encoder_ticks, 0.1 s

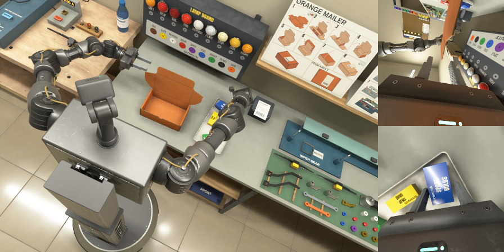R joints 81 20 -135 28 -35 48 -118, 707 -349 23, 12 31 -94, 91 -41 -2, 62. L joints 57 42 -63 83 -28 46 53, 589 118 252, 3 -100 0, 100 3 1, 40. Torso joints 762. Base. Camera -244 -242 1369, 48 3 -88, 38 -91 18
2973,2273,517,2369,1655,2589,701,62,2697,2522,1331,2997,1724,2570,2652,40,762,0,0,2048

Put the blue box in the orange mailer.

2971,2270,515,2365,1656,2592,703,58,2697,2522,1331,2997,1724,2570,2652,41,762,0,0,2048
